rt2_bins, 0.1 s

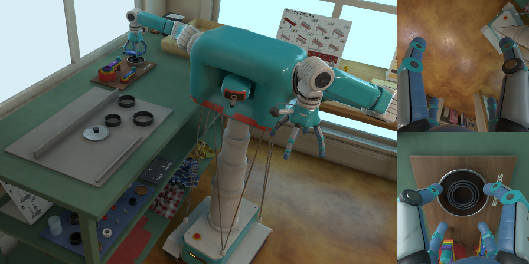R -192 -776 83, -1 -1 -100, 57 82 -1, 81, tips 0 -48 123, 47 0 123, 0 47 123, -47 0 123. L 422 370 367, 1 0 -100, 1 -100 0, 126, tips 0 73 123, 73 0 123, 0 -73 123, -73 0 123. Base. Camera 1299 575 987, -70 -42 -58, -56 83 7

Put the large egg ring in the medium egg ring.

0 139 136 139 128 128 128 87 128 128 128 128 128 128 128 128 128 128 128 128 128 128 128 128 128 128 0 128 128 128 128 128 128 128 128 128 128 128 128 128 128 128
